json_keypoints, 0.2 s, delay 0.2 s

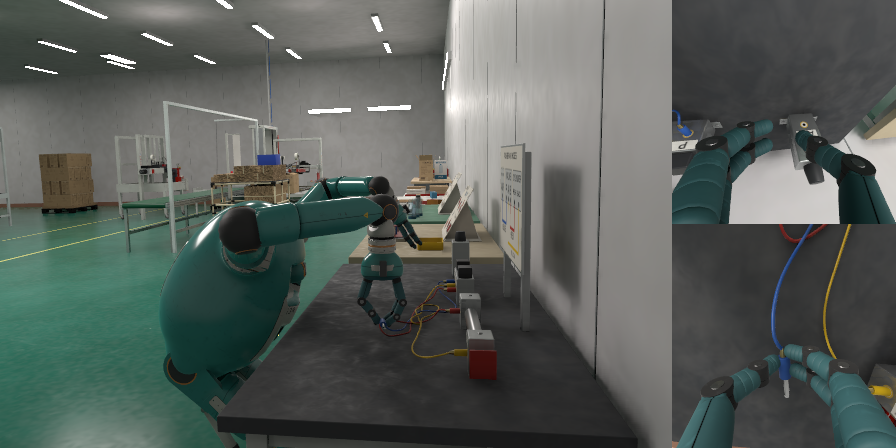R 432 -390 91, -1 0 -100, 99 14 -1, 6, tips 0 -12 144, 12 8 146, -12 13 146. L 491 383 142, 52 17 -84, -3 98 18, 24, tips 0 21 146, 12 -20 147, -12 -20 146. Base. Camera 531 -1571 438, -16 98 -12, 99 16 -3
{"right": {"points": [433.9, -389.7, 210.5, 419.4, -391.5, 90.7, 444.8, -388.0, 90.4], "thumb": [0.0, -12.2, 144.0], "index": [11.5, 8.4, 145.6], "middle": [-11.5, 12.6, 145.6]}, "left": {"points": [428.5, 362.7, 242.5, 490.2, 404.7, 146.0, 491.6, 361.3, 138.1], "thumb": [0.0, 21.2, 145.5], "index": [11.5, -20.2, 146.7], "middle": [-11.5, -19.9, 146.4]}, "base": [0.0, 0.0, 0.000]}

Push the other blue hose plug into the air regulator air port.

{"right": {"points": [434.0, -389.2, 210.6, 422.3, -390.6, 90.8, 442.1, -387.9, 90.5], "thumb": [0.0, 6.0, 134.6], "index": [11.5, -5.4, 138.9], "middle": [-11.5, -1.6, 139.8]}, "left": {"points": [428.6, 363.2, 242.3, 490.3, 405.0, 145.8, 491.6, 361.6, 137.9], "thumb": [0.0, 21.6, 145.8], "index": [11.5, -20.4, 146.9], "middle": [-11.5, -20.9, 146.6]}, "base": [0.5, 18.1, 0.010]}
